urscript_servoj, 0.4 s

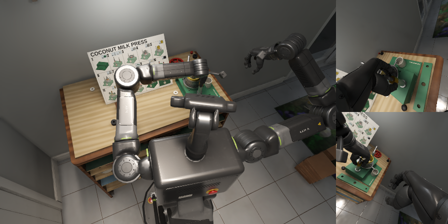R joints 149 81 -104 113 100 -91 24, 366 -371 320, 0 0 -100, 98 18 0, 28, tips 15 25 124, 24 68 125, 7 68 125, -10 40 66, -22 40 59. L joints 111 -3 -94 87 75 -69 68, 444 -182 174, -1 -1 -100, -88 47 0, 16, tips 14 -30 124, 25 -60 126, 6 -62 125, -10 -43 56, -22 -42 51. Torso joints 292. Base. Camera -229 138 977, 54 -12 -83, -19 -98 1
servoj([2.5960, 1.4084, -1.8096, 1.9692, 1.7533, -1.5906, 0.4196]) # right
rq_move(181) # right
set_thumb([0.015, 0.025, 0.124]) # right
set_index([0.024, 0.068, 0.125]) # right
set_middle([0.007, 0.068, 0.125]) # right
set_ring([-0.010, 0.040, 0.066]) # right
set_little([-0.022, 0.040, 0.059]) # right
servoj([1.9324, -0.0499, -1.6399, 1.5147, 1.3082, -1.2067, 1.1909]) # left
rq_move(214) # left
set_thumb([0.014, -0.030, 0.124]) # left
set_index([0.025, -0.060, 0.126]) # left
set_middle([0.006, -0.062, 0.125]) # left
set_ring([-0.010, -0.043, 0.056]) # left
set_little([-0.022, -0.042, 0.051]) # left
set_torso([0.292])
set_base([0.000, 0.000, 0.0000])

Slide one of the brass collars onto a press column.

servoj([2.5928, 1.4111, -1.8123, 1.9726, 1.7506, -1.5866, 0.4196]) # right
set_thumb([0.014, 0.025, 0.124]) # right
set_little([-0.021, 0.040, 0.059]) # right
servoj([1.8769, -0.0492, -1.5991, 1.5158, 1.2543, -1.2468, 1.1822]) # left
rq_move(253) # left
set_thumb([0.016, -0.041, 0.121]) # left
set_index([0.023, -0.053, 0.124]) # left
set_middle([0.006, -0.057, 0.123]) # left
set_ring([-0.011, -0.043, 0.056]) # left
set_torso([0.294])
set_base([0.000, 0.000, -0.0002])
